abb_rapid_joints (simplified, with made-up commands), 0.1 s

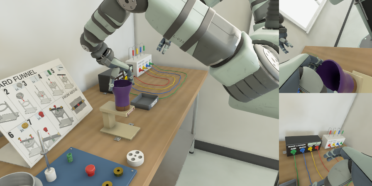R joints 162 12 13 122 25 6 49, 542 -208 1072, 35 36 -86, 72 -70 0, 72, tips 13 -3 105, 20 81 106, 5 82 105, -9 34 56. L joints 136 27 21 89 -4 -62 -102, 493 164 1013, 0 0 -100, 29 96 0, 81, tips 10 10 103, 16 -88 104, 3 -84 105, -10 -86 102. Torso joints 714. Base. Camera 22 684 1289, 55 -73 -40, -81 -59 -3
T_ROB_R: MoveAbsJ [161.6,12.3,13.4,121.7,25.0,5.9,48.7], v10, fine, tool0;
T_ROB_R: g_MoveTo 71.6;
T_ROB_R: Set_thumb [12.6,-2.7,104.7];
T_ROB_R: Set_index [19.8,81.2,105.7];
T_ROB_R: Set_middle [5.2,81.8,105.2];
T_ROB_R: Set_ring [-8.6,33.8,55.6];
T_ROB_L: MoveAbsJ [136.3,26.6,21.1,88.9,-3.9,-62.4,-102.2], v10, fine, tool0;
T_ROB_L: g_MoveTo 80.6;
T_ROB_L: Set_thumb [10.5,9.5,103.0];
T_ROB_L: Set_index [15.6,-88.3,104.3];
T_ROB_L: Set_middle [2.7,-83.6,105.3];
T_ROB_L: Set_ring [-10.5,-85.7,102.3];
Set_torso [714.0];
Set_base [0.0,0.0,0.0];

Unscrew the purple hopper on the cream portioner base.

T_ROB_R: MoveAbsJ [161.8,12.3,13.4,121.8,25.0,5.9,48.7], v10, fine, tool0;
T_ROB_R: g_MoveTo 71.5;
T_ROB_R: Set_thumb [12.8,-2.9,104.9];
T_ROB_R: Set_middle [5.1,82.0,105.2];
T_ROB_R: Set_ring [-8.6,34.0,56.0];
T_ROB_L: MoveAbsJ [142.5,34.7,23.8,103.1,6.1,-39.9,-85.2], v600, fine, tool0;
T_ROB_L: g_MoveTo 67.9;
T_ROB_L: Set_thumb [16.0,-24.2,104.2];
T_ROB_L: Set_index [15.9,-64.0,107.5];
T_ROB_L: Set_middle [3.4,-78.3,105.4];
T_ROB_L: Set_ring [-10.5,-85.6,102.4];
Set_base [-0.1,0.0,0.0];
